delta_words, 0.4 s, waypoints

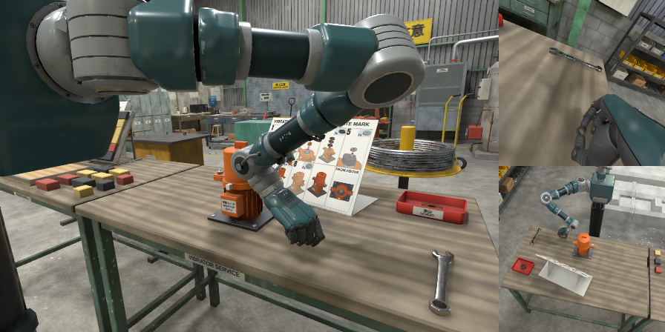R 111 321 571, 16 98 15, 67 1 -75, 5, tips 18 32 107, 18 60 109, 7 44 66, -10 41 58, -21 40 53. Base. Camera 1190, -1 23 97, 100 4 0

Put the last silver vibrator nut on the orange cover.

R up 5 away 1 tipaway 0 close 5t500503499i501494497m500500498r500501499l500501498 B500500500
